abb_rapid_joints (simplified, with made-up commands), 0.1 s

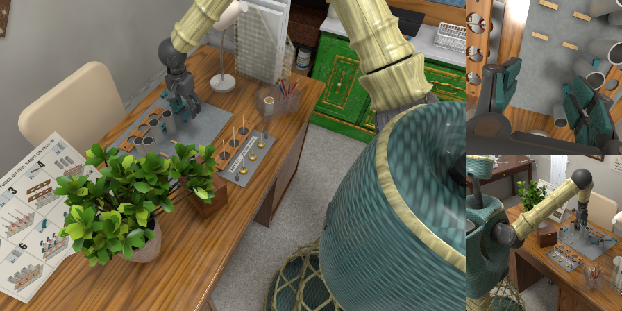R joints 138 29 13 105 -48 -46 -51, 723 -336 192, -2 -2 -100, 98 -18 -1, 72. Torso joints 645. Base. Camera 296 335 942, 21 -56 -80, -95 -32 -3
MoveAbsJ [138.1,29.4,13.3,105.3,-48.1,-45.7,-51.0], v10, fine, tool0;
g_MoveTo 71.6;
Set_torso [645.4];
Set_base [0.0,0.0,0.0];

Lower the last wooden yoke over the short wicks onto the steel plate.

MoveAbsJ [133.2,28.7,17.0,97.3,-46.8,-48.5,-53.8], v400, fine, tool0;
Set_base [0.1,0.0,0.0];
